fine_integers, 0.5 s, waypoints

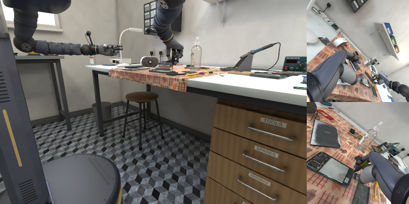R 591 -137 815, 15 10 -98, 99 2 15, 14, tips 15 33 124, 24 62 126, 6 62 125, -10 40 66, -21 39 60. L 469 230 906, 29 -96 0, -96 -29 0, 35, tips 15 -22 124, 24 -72 125, 6 -72 125, -10 -40 66, -22 -39 59. Base. Camera -69 -724 856, 63 72 -29, 75 -66 0
59124,-13689,81548,21537,22190,2675,1398,1464,3263,12417,2377,6158,12555,601,6163,12547,-987,4008,6609,-2101,3883,5990,46927,22993,90565,14194,-10588,14258,3488,1545,-2207,12413,2363,-7196,12524,604,-7195,12531,-975,-3996,6569,-2162,-3853,5926,0,0,0

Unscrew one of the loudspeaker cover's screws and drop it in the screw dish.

58965,-13342,80446,28142,11511,2122,1400,1470,3276,12424,2370,6197,12552,602,6243,12510,-995,3998,6561,-2077,3872,5995,47119,23012,90438,14212,-10573,14234,3458,1557,-2207,12440,2359,-7149,12521,601,-7200,12528,-978,-3987,6569,-2138,-3901,5872,8,0,2
